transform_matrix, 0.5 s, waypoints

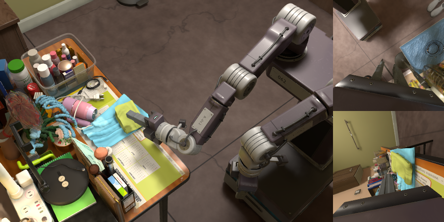R 607 -401 795, 18 -96 -22, 1 23 -97, 0. L 550 61 863, 0 0 -100, 77 64 0, 30. Camera 1012 257 1905, -38 -43 -82, -76 65 0
right matrix: -0.983 0.008 0.185 0.607 -0.178 0.230 -0.957 -0.401 -0.050 -0.973 -0.225 0.795; gripper: 0.000
left matrix: -0.642 0.767 0.000 0.550 0.767 0.642 0.000 0.061 0.000 0.000 -1.000 0.863; gripper: 0.030

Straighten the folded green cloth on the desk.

right matrix: -0.987 0.037 0.154 0.601 -0.122 0.443 -0.888 -0.411 -0.101 -0.896 -0.433 0.799; gripper: 0.008
